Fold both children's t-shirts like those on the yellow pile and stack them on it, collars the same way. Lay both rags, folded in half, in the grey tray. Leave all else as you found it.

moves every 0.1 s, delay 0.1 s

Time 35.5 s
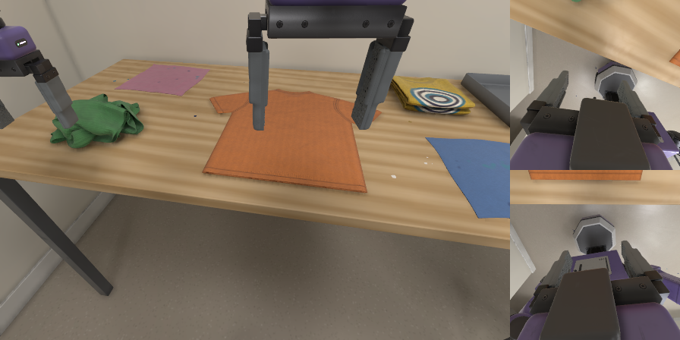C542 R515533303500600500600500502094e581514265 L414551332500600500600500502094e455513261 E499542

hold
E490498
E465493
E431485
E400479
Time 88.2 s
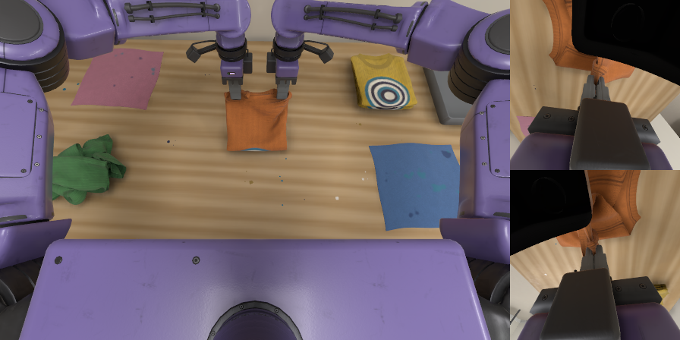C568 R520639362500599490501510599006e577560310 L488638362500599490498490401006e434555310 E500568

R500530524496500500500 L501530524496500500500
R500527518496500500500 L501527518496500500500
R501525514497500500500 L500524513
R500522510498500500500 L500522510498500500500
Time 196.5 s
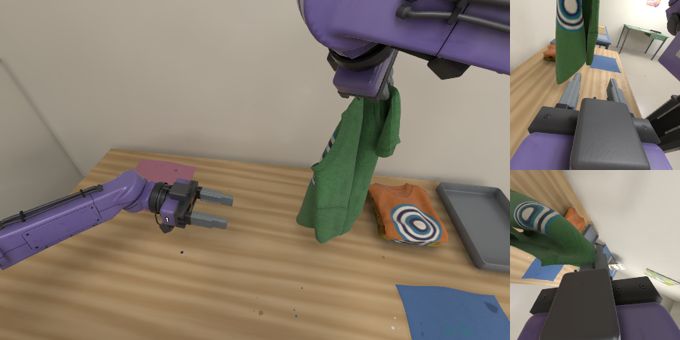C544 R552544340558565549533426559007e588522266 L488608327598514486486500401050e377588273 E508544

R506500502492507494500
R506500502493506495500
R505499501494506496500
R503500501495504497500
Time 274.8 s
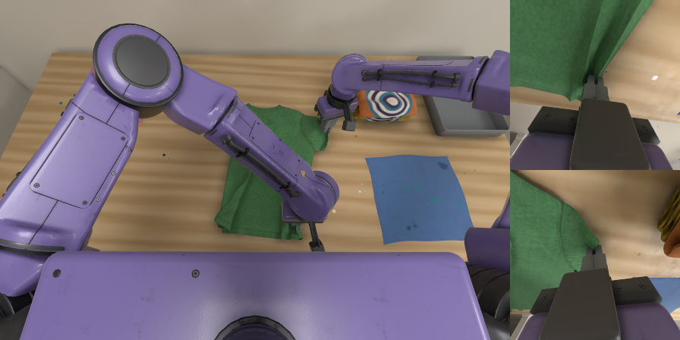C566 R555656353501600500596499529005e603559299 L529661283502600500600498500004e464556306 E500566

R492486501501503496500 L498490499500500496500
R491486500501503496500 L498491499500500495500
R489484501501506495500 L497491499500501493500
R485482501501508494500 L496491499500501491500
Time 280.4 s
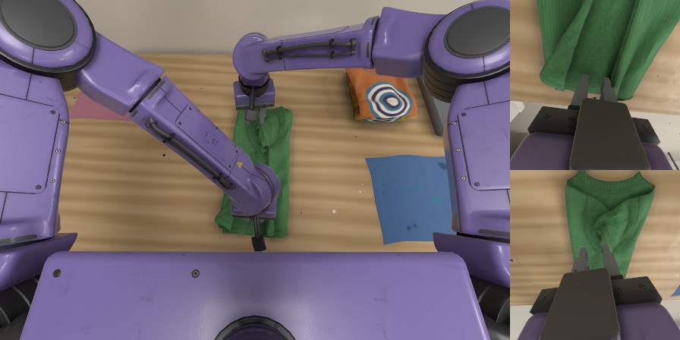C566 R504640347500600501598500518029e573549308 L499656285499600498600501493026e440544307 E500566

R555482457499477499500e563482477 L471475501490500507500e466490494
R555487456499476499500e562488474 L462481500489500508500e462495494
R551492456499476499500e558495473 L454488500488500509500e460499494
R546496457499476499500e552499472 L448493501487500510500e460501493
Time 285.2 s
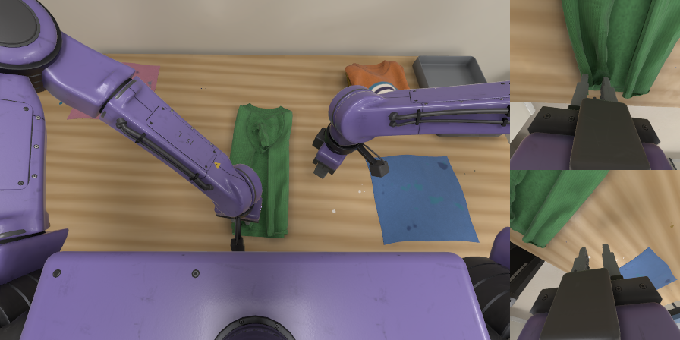C566 R543636310500600500559500581029e617549284 L493654284500600500598500478026e432544306 E500566

L498478501496524499500e478496495
L495482502495524498500e473502496
L491484503494525498500e470504495
L486486504494525498500e467506494
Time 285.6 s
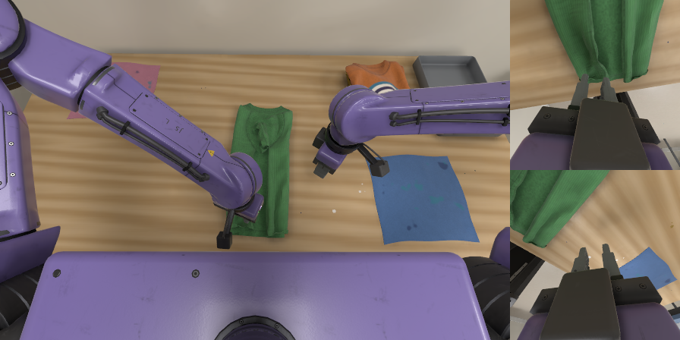C566 R543636310500600500559500581029e617549284 L493646284501600496589497454026e424543305 E500566

L483487505494525498500e465507492
L479489506494525498500
L476491506494525498500
L472493507494525498500
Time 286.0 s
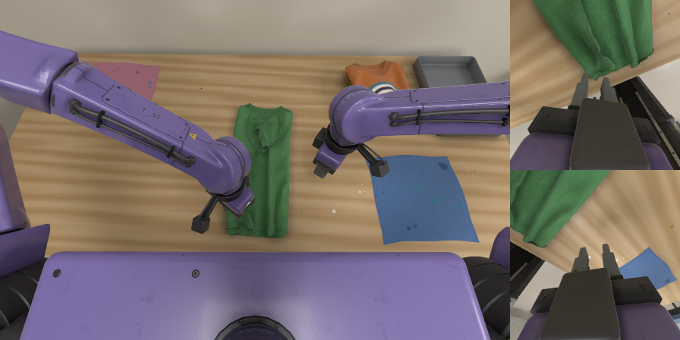C566 R543636310500600500559500581029e617549284 L487642286502599489572491431026e413546302 E500566

L471495507494523498500
L478498506496517499500
L487499503
L495500501499504500500
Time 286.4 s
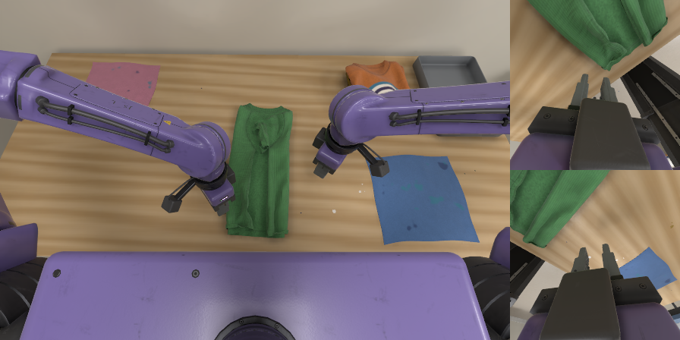C566 R543636310500600500559500581029e617549284 L479640288501599483555486418026e405548298 E500566

Le498505500
L500500500
hold
hold
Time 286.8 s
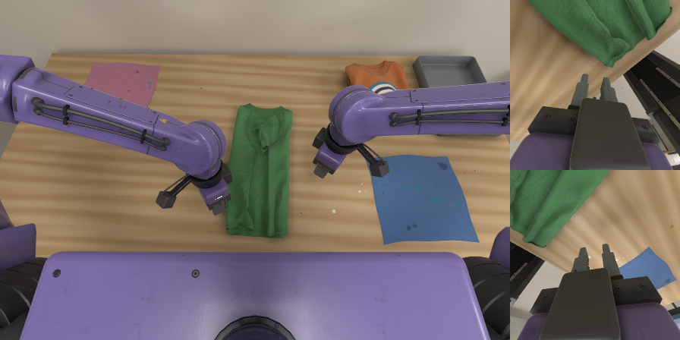C566 R543636310500600500559500581029e617549284 L478641288500598482552485416026e403549298 E500566

hold
R487504484500495500512 L506501497502506500514
R473508469500490500500 L512503494503511499500
R463512457500485500500e469498528 L516505491505516498500
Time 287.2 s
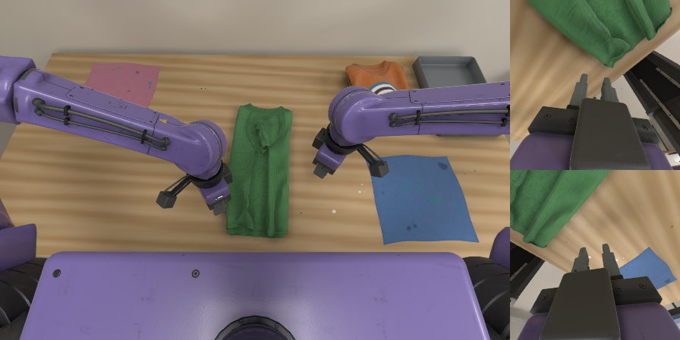C566 R543636309500600500558500581040e616549284 L478641288500598483552485416040e403549298 E500566

R461514455500483500500e466499531 L516507491505518498500
R463515458500483500500e461503532 L515509491505519498500
R466516461500483500500e460505531 L514510492505519498500
R470516465500483500500e461508528 L513511493505518498500
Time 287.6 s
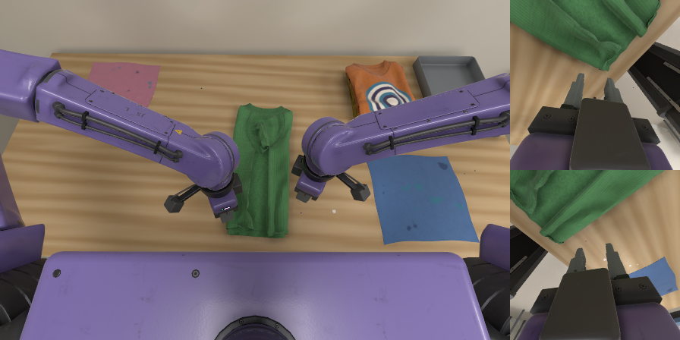C566 R531640296500600501544499590041e606548294 L483643285499599488535489407040e410550302 E500566

R473517469500483501500 L511512494505518498500
R477517474500483501500 L509513494505518498500
R481518478499483501500 L508515495505518498500
R487519484499483500500 L506515497505518498500
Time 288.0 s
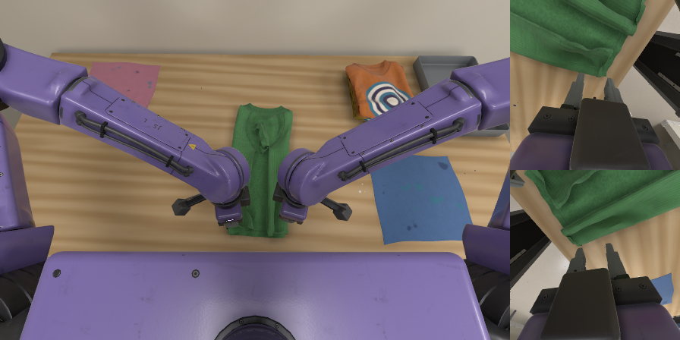C566 R521646284500600501524499597041e591551304 L488647283499600495512495401040e417553306 E500566

R491520489500484500500 L504516498505518498500e510514505
R495521494500488500500 L502518499504513499500e507516505
R498522497 L501521499
R500523499e497518505 L500522500
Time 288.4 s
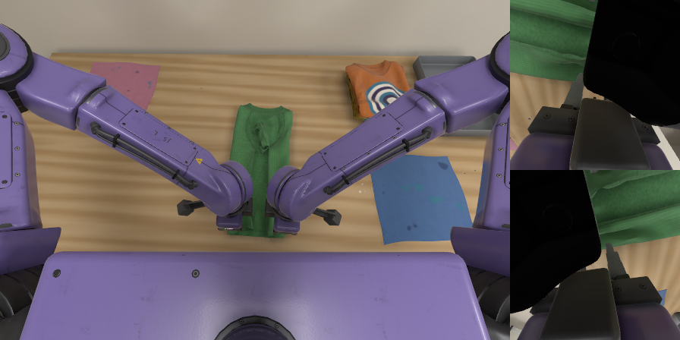C566 R518653281500600501507499600041e585556307 L489652282500600500494500400040e420557308 E500566

R500522500e498518504 L500522500
R500519500 L500519500
R500516500 L500516499
R500512500 L500512500
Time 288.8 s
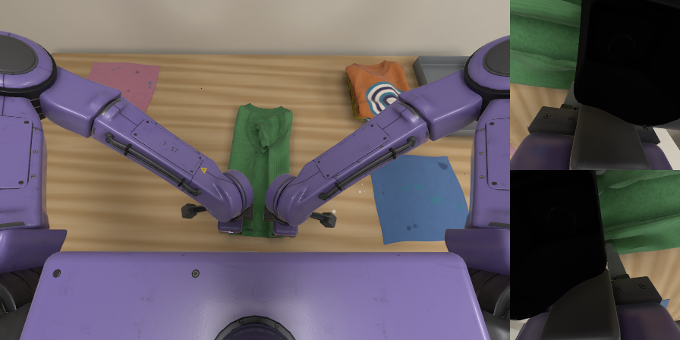C566 R518660281500600500506500600041e584562308 L489659282500600500493500400040e422562308 E500566

R500509500 L500509500
hold
L500503500
hold
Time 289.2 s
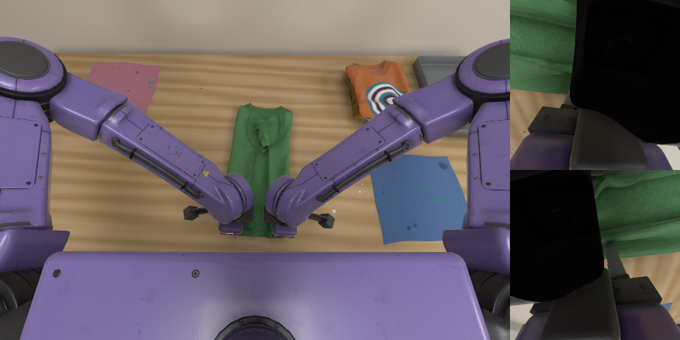C566 R518662281500600500506500600040e584563308 L489662282500600500493500400040e422563309 E500566

hold
R500505500500500500495 L500502500499500500495
hold
R500504500500501500495 L500501500499500500495
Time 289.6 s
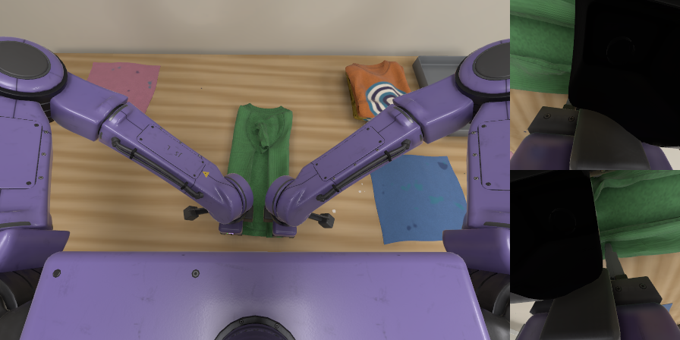C566 R518662281500600500506500600036e584563308 L489662282500600501493501400035e422563309 E500566

hold
R501504501501501500495 L500502500499500500495
hold
R501504502501500500495 L499502499499500500495
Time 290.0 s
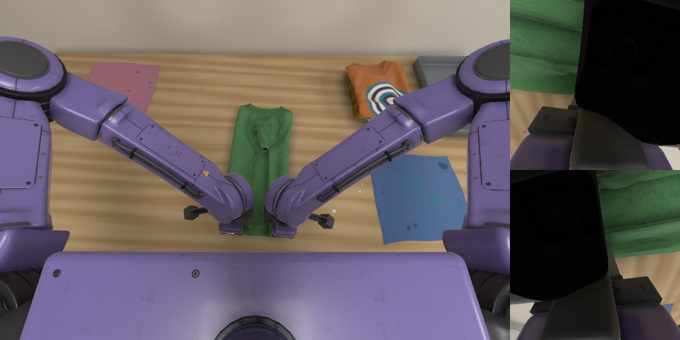C566 R518662281500600500506500600027e584563308 L489662283500600500493500400026e422563309 E500566

hold
R501504502500500499495 L499502500500500500495
hold
R501504502500500499495 L500502500500500500495
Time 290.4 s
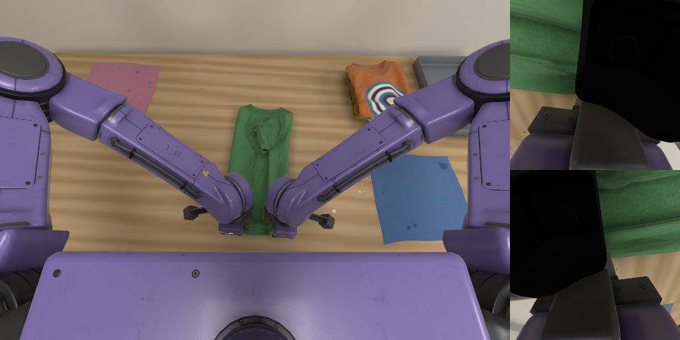C566 R518662281500600500506500600019e584563308 L489662282500600501493501400017e422563309 E500566

hold
R501505502501500500495 L500502500499500500496
hold
R501505501500500500497 L500502500499500500497
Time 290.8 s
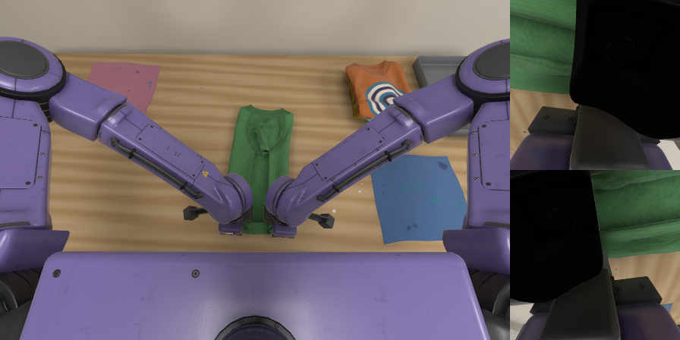C566 R518662281500600500506500600010e584563308 L489662282501600500493500400009e422563309 E500566

hold
R501505501500500499497
hold
L500502501500500501497
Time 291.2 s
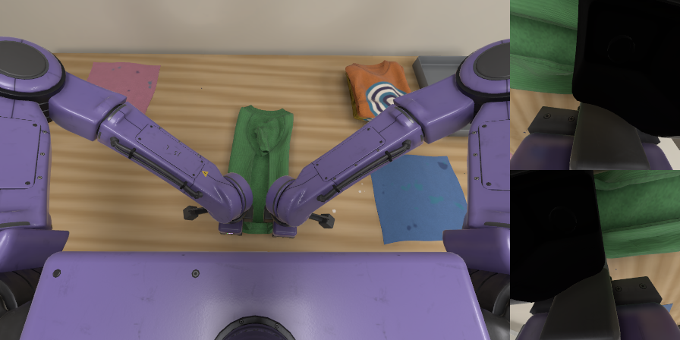C566 R518662281500600500506500600006e584563308 L489662282501600500493500400006e422563309 E500566

hold
R501505501500501500500
R501505501500501500504
hold
L499503501500500500504
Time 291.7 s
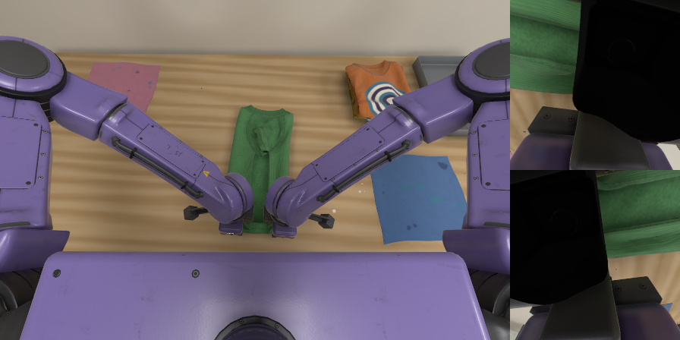C566 R518662281500600501506499600006e584563308 L489662282500600500493500400005e423563309 E500566

hold
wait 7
R501503502 L500501501
R501497504 L500495503
R501490506 L500488506e494493498
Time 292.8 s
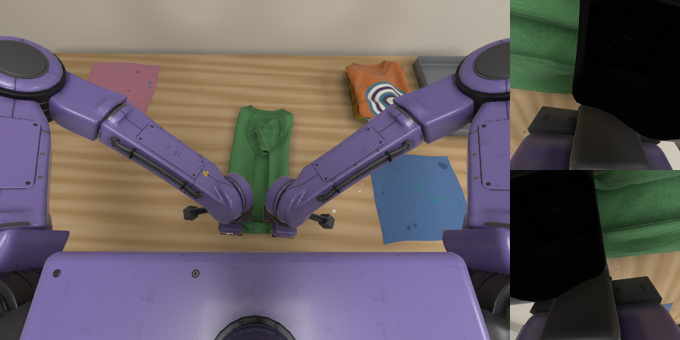C566 R518661281500600500506500600006e584562308 L489661282500600500493500400005e422563309 E500566

R501484507e506490496 L500482508
R500479507 L500478508
R500477507 L500477507
R500476508 L501476507
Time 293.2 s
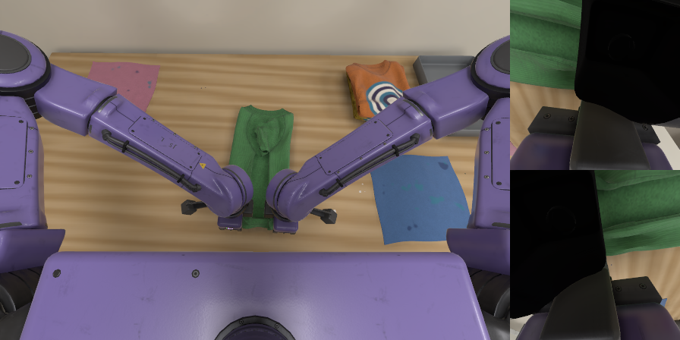C566 R518655283500600501506499600006e587558307 L489655284500600500493500400005e420558308 E500566

R501477508 L501477508
R501478508 L501478508
R501485505 L500485506
R500491502
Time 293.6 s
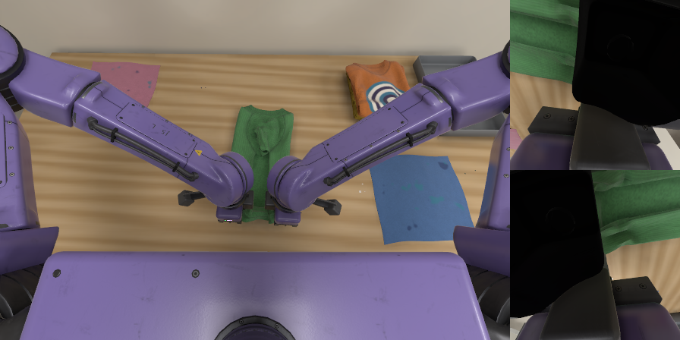C566 R518648285500600501506499600006e589552304 L489648287500600500493500400005e418553306 E500566

hold
hold
L500500500
hold
R500495503 L500494502
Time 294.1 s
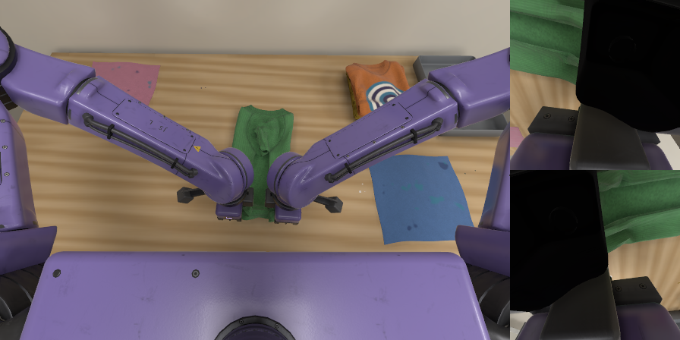C566 R518647286500600500506500600006e589551304 L489647287500600500493500400005e418552306 E500566

R500486508e508494496 L500485508
R501477515e512489492 L500477514e489489494
R501473519e514487490 L501473520500501500500e488489493
R501473522e513487490 L502473523
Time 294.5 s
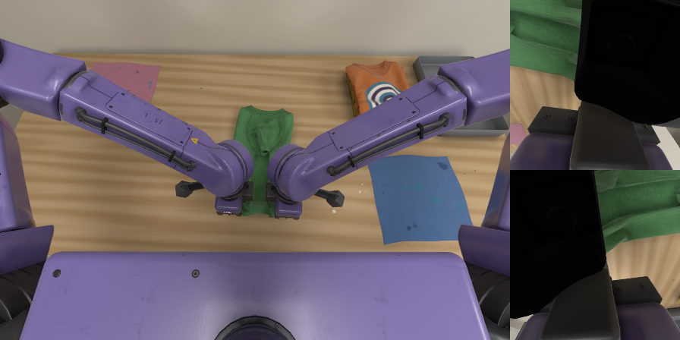C566 R518642289500600501506499600006e592549302 L489642291500600500493500400005e415550304 E500566

R501475525e512488490 L502475526
R502477528500501500500e510491491 L501477528
R502480529e509494493 L502480529
R502482532e507495494 L502483532
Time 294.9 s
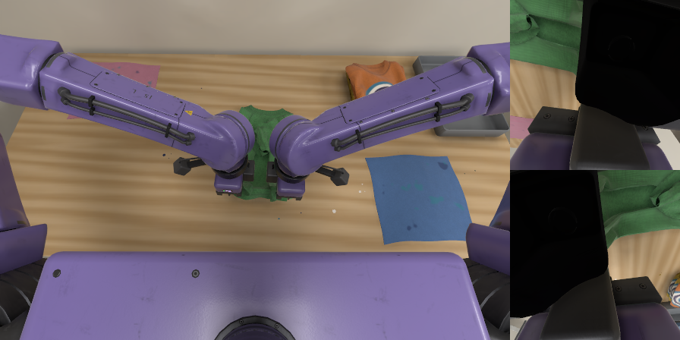C566 R519635296500600500507500600006e595546300 L490634298500600500493500400005e413547302 E500566

R502485534e506498496 L502486535500501500500
R502487538500501500500e503500498 L502488539
R502488542e501502500 L502489543
R502491544e498504502 L502491546500501500500
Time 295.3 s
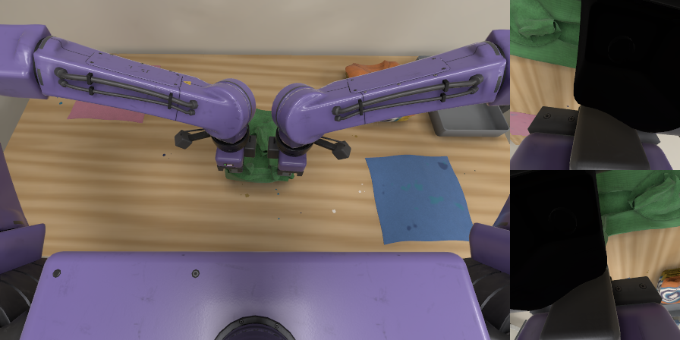C566 R519630309500600500508500600006e597546298 L490630311500600500492500400005e412547302 E500566

R502493545501501500500e497504503 L502492547
R503497545500501500500e494506505 L503496546500501500500
R503501544499502500500e494508506 L503501545499501500500
R503506543e492512508 L503507543
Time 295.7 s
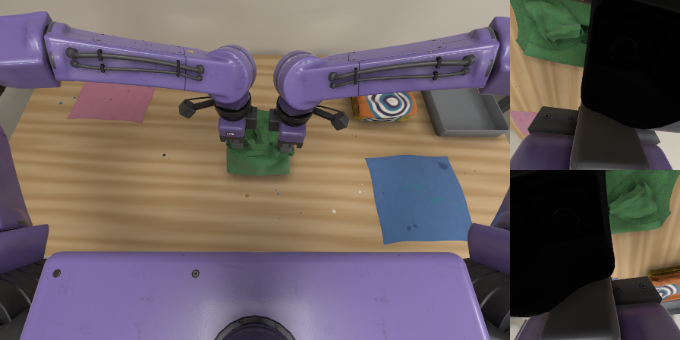C566 R520628324500600499509501600006e596547300 L491628326500600499491499400005e414549304 E500566

R503511542498501500500 L503511543498501500500
R503515540498501500500 L503515541498501500500
R504517538497501500500 L503518539497501500500
R504520536497501500500 L504520536497501500500
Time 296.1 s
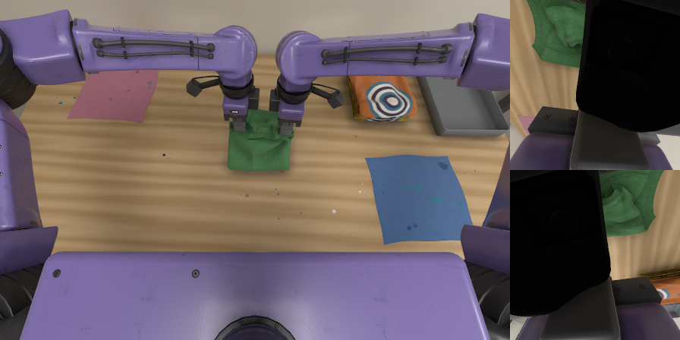C566 R521632337500600496510504599006e592552303 L492632339500600496490496401005e420554307 E500566

R504521533497501501500 L503522534497501500500
R503523531496501501500e487523510 L503524532496501501500e522526508
R503525529496501501500 L503526530496501501500
R503526526495501501500 L503527527495501501500
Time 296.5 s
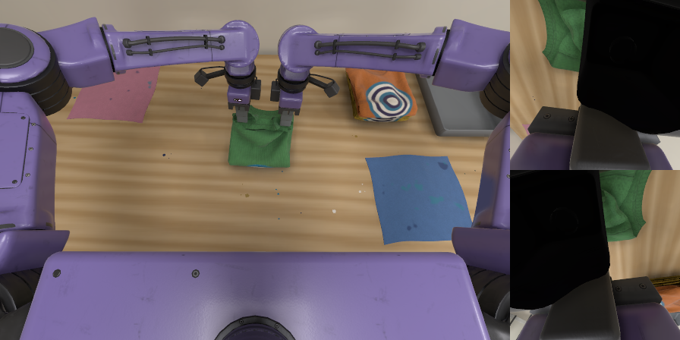C566 R522639347499600492511509599006e588558306 L493639350499600491489491401005e427562310 E500566

R502526524495501501500 L503526525496501500500
R502525522 L503524522
R502523520501500500500 L503522520501500500500
R502521518504500499500 L502521518503500500500
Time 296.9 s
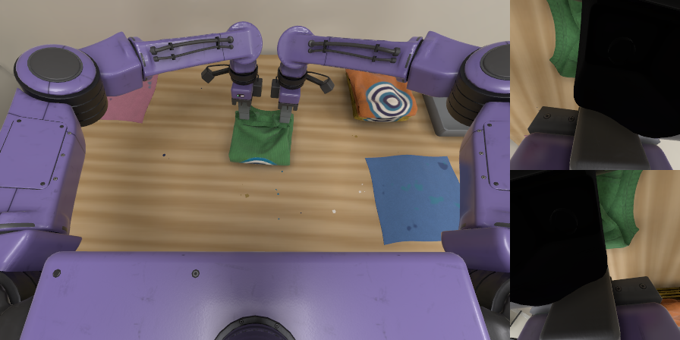C566 R523647355498599487511513599006e582565308 L494647358499599487488487402005e435569311 E500566

R502519516505500499500 L502519516505500500500
R502517515505500499500 L502518514505500499500
R502516513505500499500e497511501 L502517513506500499500
R502513510505500500500 L501513510
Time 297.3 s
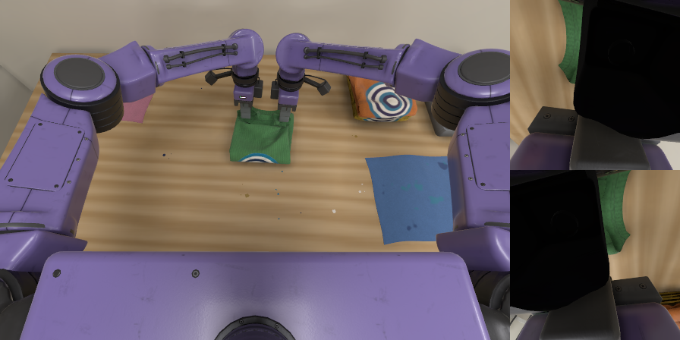C566 R523653360499600492511508599006e580568309 L495653363499600492488492401005e438573311 E500566

hold
L500503502
L500501500501500500500
hold
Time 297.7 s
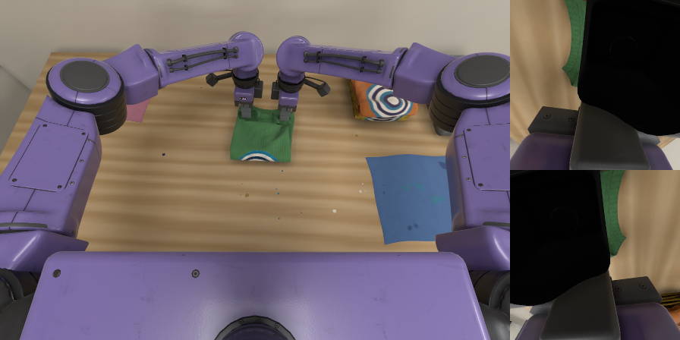C566 R524654361499600495511505599006e580569309 L495654364500600494488494401005e439573311 E500566

hold
hold
hold
R500500504501500499500 L501499504501500500500
R501499507503500499500 L501499507503500500500
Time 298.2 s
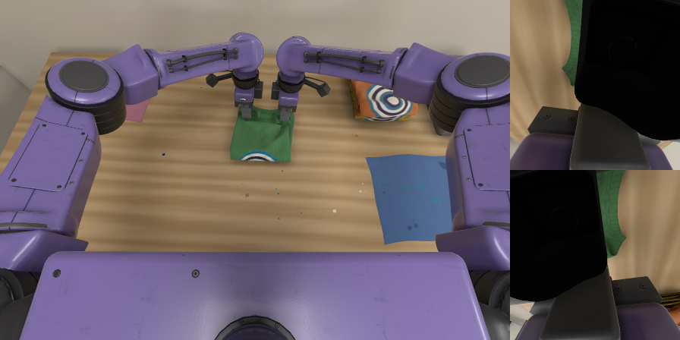C566 R524654361499600496511505599006e580569309 L495654364500600495488495401005e439573311 E500566

R501499510504500499500 L501499510504500500500
R501498510505500500500 L501499510505500500500
R501499508
L501499504
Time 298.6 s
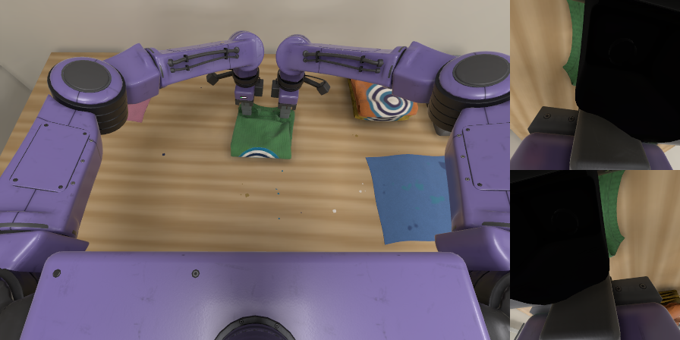C566 R524654364500600500511500599006e580569309 L495654367500600499488499401005e439573311 E500566

hold
hold
hold
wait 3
R500501501501500499521 L500501501501500499521
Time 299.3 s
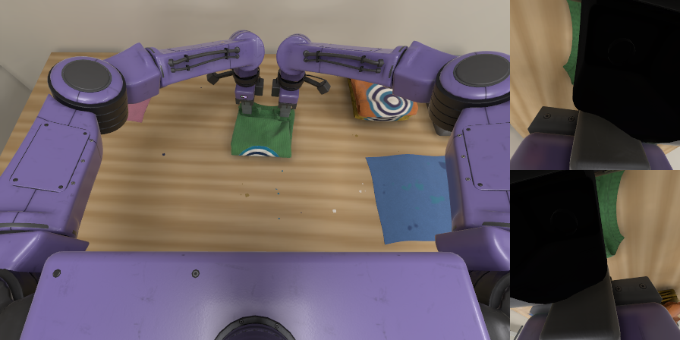C566 R524654365500600500511500599006e580569309 L495654368500600500488500401005e440573311 E500566

R500503502503500499500 L500503502503500499500
R500503504504500499500 L500504504504500499500
R500504506505500500500 L501504506505500499500
R501503509507500499500 L501503509507500499500
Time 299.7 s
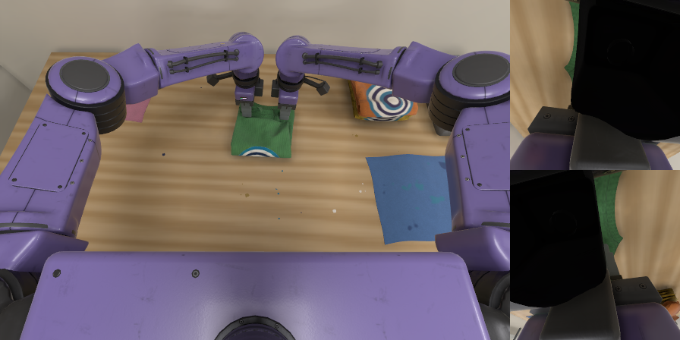C566 R524655366501600504511496599027e580569309 L496655369501600503488503401026e439573311 E500566

R502503512509500499500 L502503513509500499500
R502502516510500499500 L502502516510500499500
R502502518511500499500 L502501518510500499500
R502501520510500499500e499503500 L502501520510500499500e501503499
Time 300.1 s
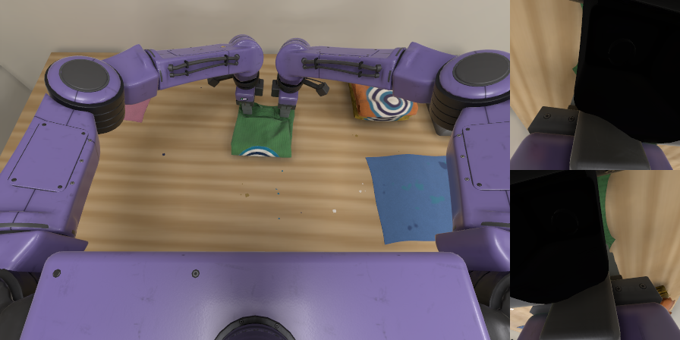C566 R525656370502599514511486598027e580568309 L496656373502599513489513402026e439572311 E500566

R502500520509500499500 L502500520509500499500e503506500
R502500519508500499500 L502500518509500499500e502504500
R502499516508500499500 L502499516508500499500
R501497511 L501496511
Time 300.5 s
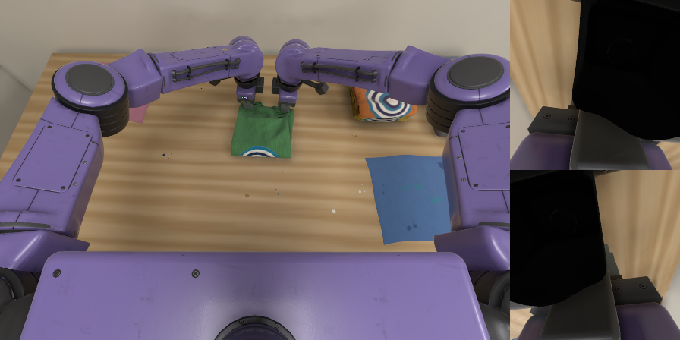C566 R525657376503597523511477597027e579570310 L497657379503597523489523403026e439575311 E500566

R501492507 L501492507
R500486503 L500486504
R500480502 L500481502
R500474501 L500474501
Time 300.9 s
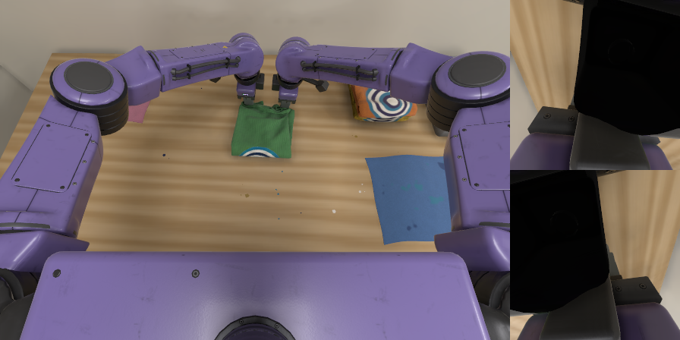C566 R526653378503596526511474596027e579568309 L497653381503597525489526404026e439573311 E500566

R500471500 L500471500
R500477500 L500477500
hold
L500496500
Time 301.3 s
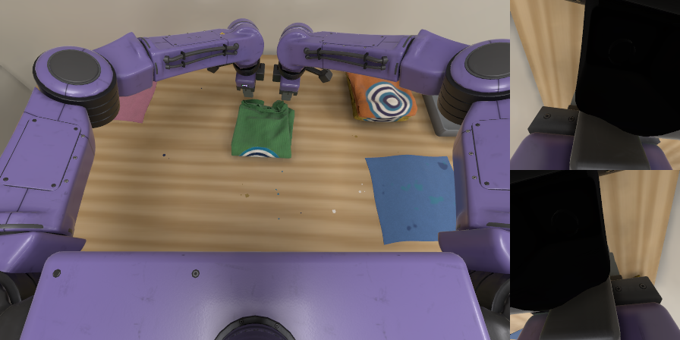C566 R526646379503596526511474596027e580563309 L497646381503597525489526404026e438568311 E500566

hold
hold
hold
R497500491500500501495e505500499 L490494497498499500518
